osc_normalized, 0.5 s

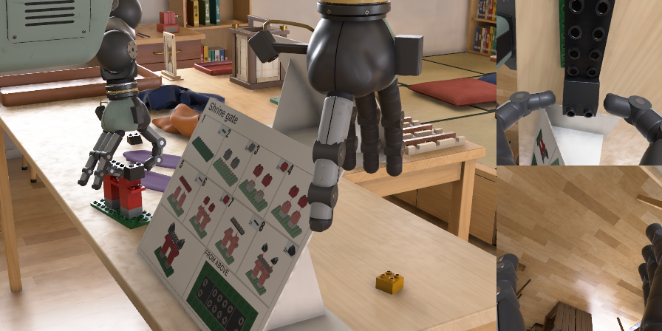R 202 -504 1115, 1 -1 -100, 82 58 0, 126, tips 0 -75 145, 23 74 147, 0 74 147, -23 74 147. L 281 252 879, 3 -16 -99, 99 16 0, 45, tips 0 33 129, 23 -96 135, 0 -30 130, -23 -91 137. Base. Camera -175 -981 1336, 47 82 -32, 87 -50 -1

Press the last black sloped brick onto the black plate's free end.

[0.000, 0.000, 0.000, 0.000, 0.000, 0.000, -1.00, 0.000, 0.000, 0.000, 0.000, 0.000, 0.000, 0.000, 0.000, 0.000, 0.000, 0.000, 0.000, 0.006, 0.016, 0.123, 0.000, 0.000, 0.000, 0.28, 0.000, 0.000, 0.000, 0.000, -0.029, -0.022, 0.000, 0.000, 0.000, 0.000, -0.040, -0.026, 0.000, 0.000, 0.000]
